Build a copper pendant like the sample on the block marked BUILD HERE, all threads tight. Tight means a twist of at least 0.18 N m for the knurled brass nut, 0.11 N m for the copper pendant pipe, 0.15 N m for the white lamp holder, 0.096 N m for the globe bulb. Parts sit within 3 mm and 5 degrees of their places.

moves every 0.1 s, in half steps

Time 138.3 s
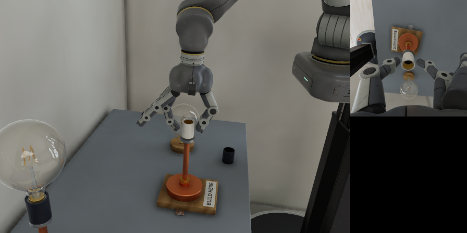C526 R512605448499600501400500497041t500466676i530624657m500531678r470620661e586472467

R500500500500394498500r500503497
R500498500500392498500r500503497
R500500500500392500500r500503497
R502500500500394500500r500503497
R502500500500394500500r500503497e488498525
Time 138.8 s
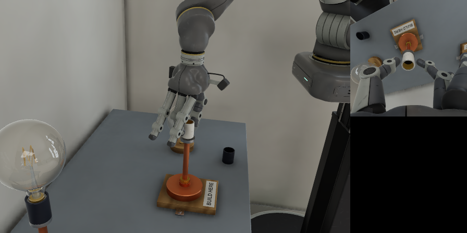C526 R512605448500600500452500412041t500466676i530624657m500531678r470617664e581470477

R500500498500392500500
R500500498500392500500r500505496
R500498500500392500500r500506495
R502500502502392500500
R502500502502394500500r500505496
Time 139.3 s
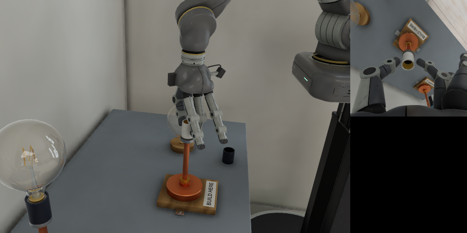C526 R512605448499600500552501415041t500466676i530624657m500531678r470618662e577470485

R502500500500394498500r500505496
R500500502500398498500t500504500m500497500r500505495
R498500502500430500500t500505500m500496500r500503497e493502513
R500500500500466500500
R502500498500486500500t500505500m500496500
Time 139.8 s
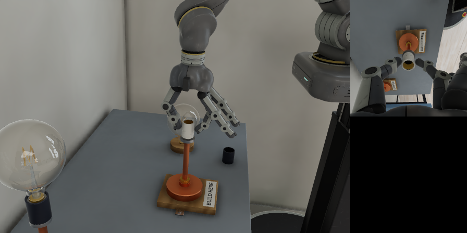C526 R513605448500600500597500474034t500470676i530624657m500528678r470621660e574470490

Rt500499500m500496500
R500500502500508500500t500499500
R502500500500522500500t500501500m500500501
R500500500500556500500t500509498i500497503m500490497r500502498
R500500500500590500500t500516495i500494505m500479492r500498501
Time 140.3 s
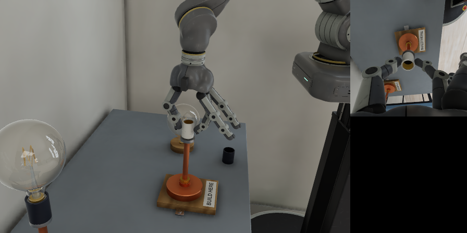C526 R513605448500600500590500455030t500471676i530624657m500524678r470621661e575470489

R500500498500604500500t500520493i500493506m500473488r500494505
R500498498500608500500i500492506m500474489r500493505
R500498500500608500500t500519493i500492506m500474489r500495504
R500498500500606502500i500492506r500496503
R500498500500606502500i500492505r500494504e519500466
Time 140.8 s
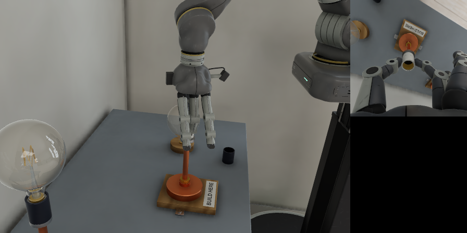C526 R512605448500600501509501400026t500473675i530612667m500523677r470611668e578470481

R500498500498608500500i500492505r500497502
R500498500498606500500i500492505
R500498500500606500500i500492505r500498501
R500498500500606500500i500492504
R500498500500606500500e519506462
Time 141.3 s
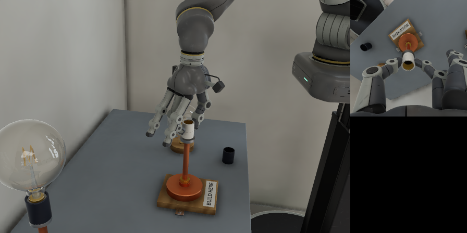C526 R512605448500600500419500441026t500473675i530600674m500523677r470606671e583471473

R500498500500606500500i500496502r500497502
R500498500500606500500i500497501r500497502
R500498500500606502500
R500498502500606502500r500499500
R500498502500606500500
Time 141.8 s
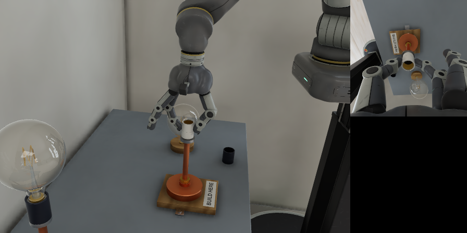C526 R512605448500600500408500540026t500473675i530595676m500523677r470602673e588473463

R500498500500606500500e518516456
R502498500500608500500r500497501
R502498500500606502500
R500498502500606502500m500473489r500495502
R502498502500606500500r500495502
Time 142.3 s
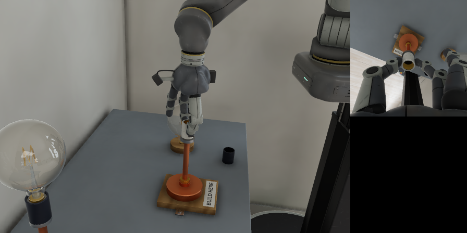C526 R512605448500600500487500599026t500473675i530595676m500523677r470599674e593478451

R502498500500608500500
R502498500500602500500t500514495m500480492r500498501e522534452
R502498500500570500500t500505499m500493498r500501500
R500498500500536500500t500499500m500501500r500502499
R500498502500514500500t500498500m500502500r500502499
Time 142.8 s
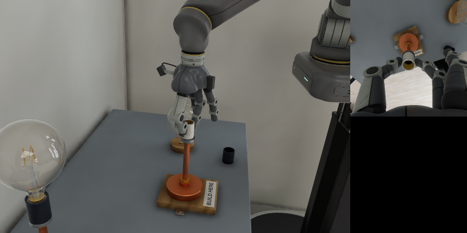C526 R512605448500600500559500581029t500473676i530595676m500525678r470597676e597485442

Rt500497500m500502500
Rt500496500m500503500
Rt500495500i500514493m500505500r500514493
Rt500497500i500517491r500517490
R500500500500492500500t500498500i500517490r500516490
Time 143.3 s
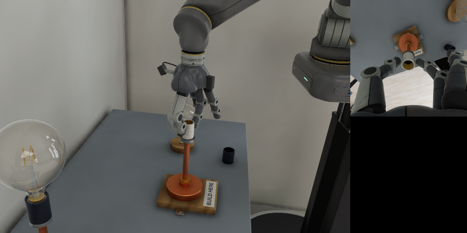C526 R512605448500600500560500580039t500467676i530606671m500530678r470610669e597485442

R500500500500454500500i500516489m500502500
R500500500500412500500i500513490r500508494
R498498502500394500500i500509493
R498498502500392500500i500505496r500505496
R500500500500392500500r500505496
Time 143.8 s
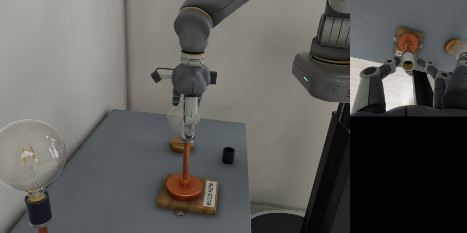C526 R512605448500600501487499599042t500467676i530624658m500532678r470619662e593478451

R500500500500392500500r500505496
R500498500500392500500r500504496
R498498500500392498500i500501499e483486536
R500500498500392498500
R500500498500392500500
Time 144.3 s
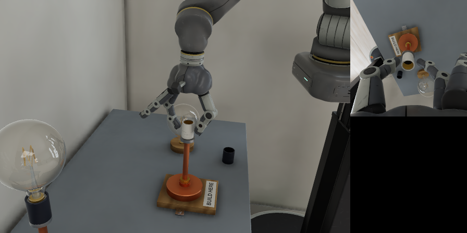C526 R512605448500600500407500538042t500467676i530623658m500532678r470624657e587473462

R500498500500394500500
R500498502500392500500i500502498
R500500500500392500500
R500500498500392500500
R502500500502394498500
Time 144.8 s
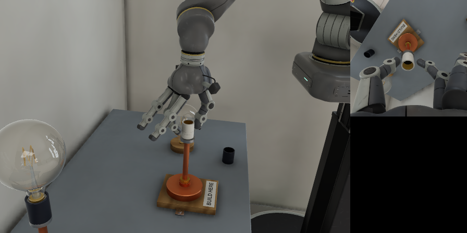C526 R512605448499600500421500439042t500467676i530623659m500532678r470625657e583470473

R502500500502394498500e486498525
R500500500500392500500
R500500500500392500500
R500498502500394500500
R500500500500392500500
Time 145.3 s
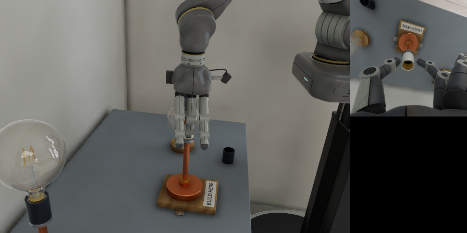C526 R512605448500600500512500401042t500467676i530623659m500532678r470625657e578470481

R502500500500392500500
R502500502500392498500e488502525
R500500502500392498500
R500500500500400500500t500504500i500502498m500497500
R500500500500430500500t500505500m500496500
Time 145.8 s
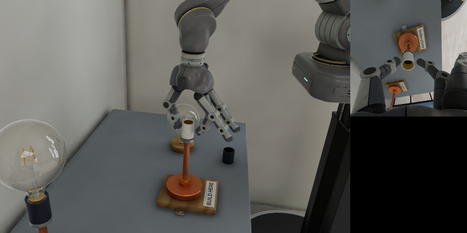C526 R513605448500600500591500460041t500467676i530623659m500531678r470625657e574470489

R500500502500464500500m500496500
R500500500500486500500t500505500m500496500
R502500500500498500500t500505500m500496500
R502500500500508500500t500499500m500496500
R502500500500522500500t500499500m500496500
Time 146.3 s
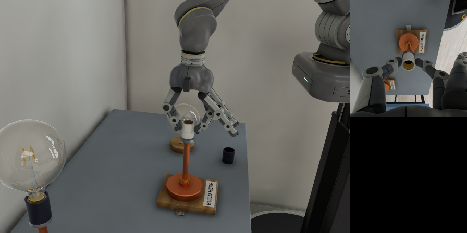C526 R513605448500600500596500474031t500472676i530622660m500526678r470625657e574470491

R500500498500556500500t500505499i500502498m500495499r500499501
R500500500500590500500t500514496i500499501m500486495r500494505
R500500500500606500500t500521493i500495504m500476490r500493506
R500500500500608500500t500520493i500492506m500474489r500492506
R500498498500606500500t500520493i500492506m500473489r500492506e517498464
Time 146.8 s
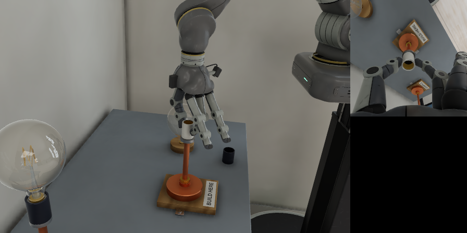C526 R512605448500600500548500412027t500474676i530616664m500524677r470618662e577470485

R500498498500606500500i500492506r500492506
R500500498500608502500i500492505r500492505
R500498498500606502500i500493504r500492505
R500498500500606500500i500495503r500492505
R500500500498606500500i500494503r500492505
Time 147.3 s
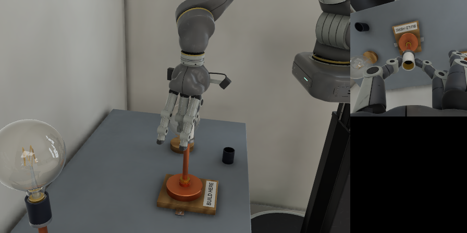C526 R512605448500600501449501414027t500474676i530605671m500524677r470606670e581470476

R500498500500606500500i500494503r500492504
R500498500500606500500r500492504e519506460
R498500498500606502500i500495502r500494503
R500498500500606502500
R500498500500606500500i500495502r500498501
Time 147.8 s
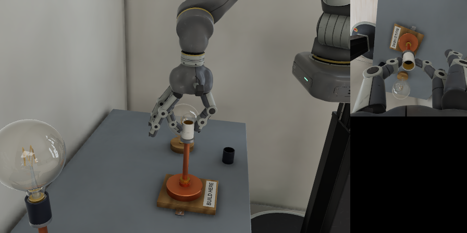C526 R512605448500600500400500499027t500474676i530597675m500524677r470596676e586472466

R498500500500606500500
R500500500500608500500
R500498502500606502500
R500500502500606502500e522518458
R500500500500606500500
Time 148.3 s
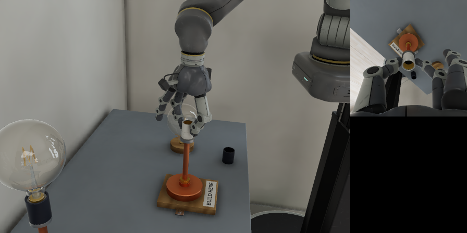C526 R512605448500600500448500586027t500474676i530595676m500524677r470595676e591476456

R500500502500606500500
R500500502500606500500
R502498502500606502500
R502500500500602502500t500515495m500479492e522532452
R500500500500570500500t500505499m500493498
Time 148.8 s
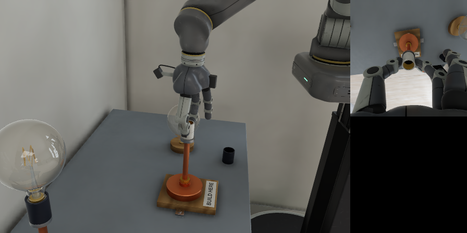C526 R512605448500600500545500589027t500474676i530595676m500524677r470595676e596483444

R500498502500536500500t500499500m500501500
R500500502500514500500t500498500m500502500
Rt500497500m500503500
Rt500496500m500504500
Rt500495500i500514493m500504500r500514492
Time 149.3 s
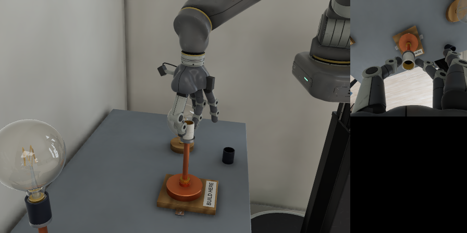C526 R512605448500600500560500580035t500470676i530595676m500528678r470595676e597485442

Ri500520489m500503500r500520489
Ri500520488m500502500r500520488
R500498500500492500500i500516489r500515489
R500500500500454500500i500511491m500501500r500510492
R500500500500412500500i500507494r500507494
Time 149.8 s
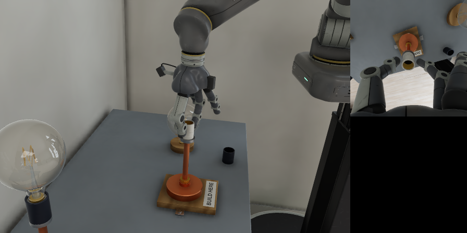C526 R513605448500600500547500588042t500466676i530622660m500531678r470620661e596483444

R498498502500394500500i500503497
R498498502500392500500i500503497r500502498
R500498500500392500500i500505496
R500500500500392500500r500501499
R500500500500392500500e483484536
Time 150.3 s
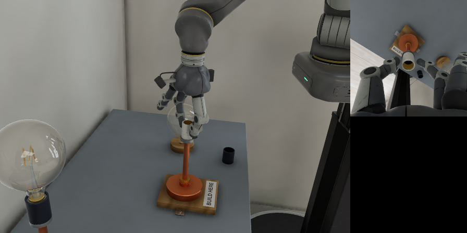C526 R512605448499600500448499585042t500466676i530622659m500531678r470624657e590475457

R500498500500392498500
R500498498500394498500
R498500500500394500500
R500500500500392500500
R502498498500392500500
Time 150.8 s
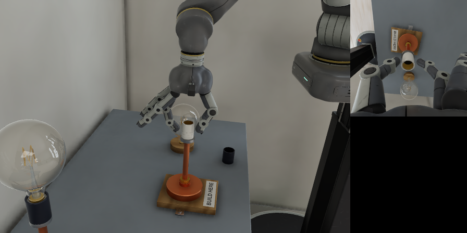C526 R512605448500600500400500497042t500466676i530624658m500531678r470625657e585472467

R500500500500392500500
R500500500500392500500
R500500500502392500500
R500500500502394500500e488498525
R502500500500394498500
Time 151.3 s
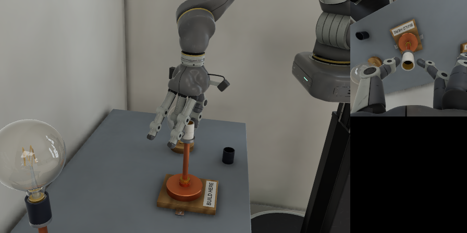C526 R512605448499600501452500412042t500466676i530624658m500531678r470625657e581470476

R502500500500392498500
R500498502500392500500
R500498500500394500500
R500500500500392500500
R500500502500392500500e488502523
